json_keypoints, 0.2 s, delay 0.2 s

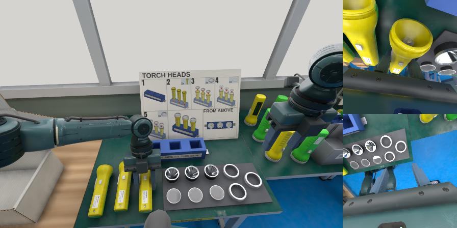R 356 -299 228, 0 0 -100, 1 -100 0, 58. L 370 61 28, -44 -2 -90, 3 -100 0, 40. Base. Head -4 40. Camera 114 -6 549, 76 -5 -64, -7 -100 0
{"right": {"points": [356.6, -299.0, 347.9, 356.0, -260.6, 227.8, 356.6, -338.1, 228.0]}, "left": {"points": [422.8, 62.9, 135.7, 370.7, 31.1, 28.1, 368.7, 90.9, 28.0]}, "base": [0.0, 0.0, 0.000], "head": [-0.070, 0.699]}

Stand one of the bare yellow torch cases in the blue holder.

{"right": {"points": [356.3, -299.0, 348.0, 355.7, -260.6, 227.9, 356.4, -338.1, 228.1]}, "left": {"points": [406.9, 34.0, 210.4, 390.5, 22.9, 91.7, 390.1, 43.2, 91.6]}, "base": [0.0, -0.1, 0.000], "head": [-0.068, 0.699]}
